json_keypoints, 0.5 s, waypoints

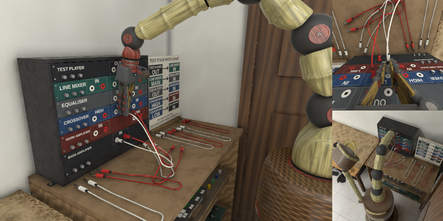R 719 -110 222, 17 -7 -98, 36 93 -1, 13. Base. Camera 396 724 461, 18 -95 -27, -98 -18 0
{"arm": {"points": [698.3, -100.7, 339.6, 713.4, -124.8, 221.9, 725.1, -94.4, 221.7]}, "base": [0.0, 0.0, 0.000]}

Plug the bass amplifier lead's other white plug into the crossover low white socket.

{"arm": {"points": [726.9, -111.1, 342.4, 744.1, -129.4, 224.7, 751.5, -110.3, 224.5]}, "base": [-0.2, 0.0, 0.000]}
